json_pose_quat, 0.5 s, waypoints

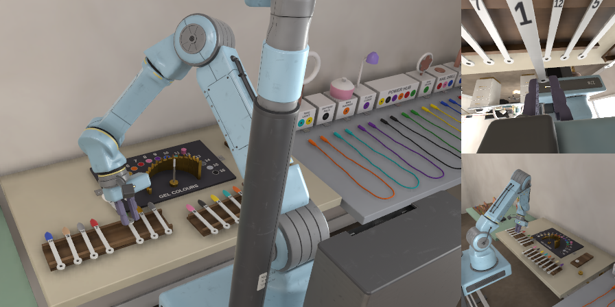R 393 193 886, -45 -9 -89, 20 -98 0, 17. Base. Camera -444 513 1679, 68 -48 -56, -53 -84 8
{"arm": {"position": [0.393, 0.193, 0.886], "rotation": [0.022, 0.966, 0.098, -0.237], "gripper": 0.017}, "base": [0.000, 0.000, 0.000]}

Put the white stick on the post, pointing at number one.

{"arm": {"position": [0.441, 0.126, 0.929], "rotation": [0.087, 0.905, 0.350, -0.225], "gripper": 0.000}}
